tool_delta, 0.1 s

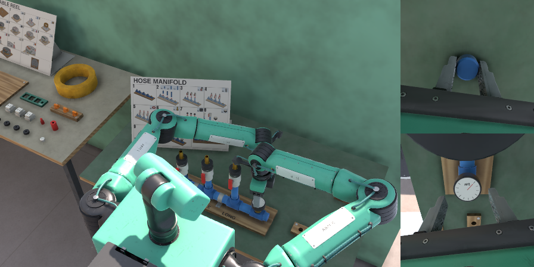R 147 1303 963, 0 100 0, 34 0 94, 65. L 207 1426 1184, 17 98 14, 58 1 -81, 33. Base. Camera 1443, -3 71 70, 100 5 0

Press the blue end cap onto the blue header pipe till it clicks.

R500500500 L500499500500500500467 B500500500
